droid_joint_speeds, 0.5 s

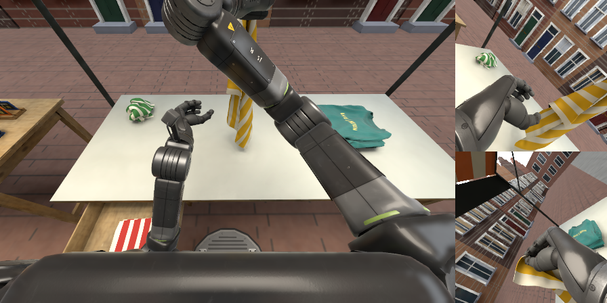R joints 79 -6 -49 92 -41 -115 131, 553 -55 1409, 100 -3 1, -3 -100 3, 0, tips 12 37 125, 21 49 125, 4 51 128, -13 46 121, -28 49 109. L joints 6 -3 -24 138 -23 -65 97, 457 76 1136, 75 -64 -18, -65 -76 0, 40, tips 15 -20 124, 21 -74 125, 4 -75 125, -13 -75 122, -27 -77 109. Torso joints 364. Base. Head 0 54. Camera 67 1 1446, 58 0 -81, 0 -100 0

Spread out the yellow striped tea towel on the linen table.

[0.09, -0.15, -0.12, -0.51, -0.21, 0.01, 0.34, 1.00, 0.000, 0.000, 0.000, 0.000, 0.000, 0.000, 0.000, 0.000, 0.000, 0.000, 0.000, 0.000, 0.000, 0.000, 0.000, 0.11, -0.11, -0.23, -0.09, -0.45, -0.17, 0.21, 0.58, 0.000, 0.000, 0.000, 0.000, 0.000, 0.000, 0.000, 0.000, 0.000, 0.000, 0.000, 0.000, 0.000, 0.000, 0.000, 0.000, 0.000, 0.000, 0.000, 0.00, 0.00]
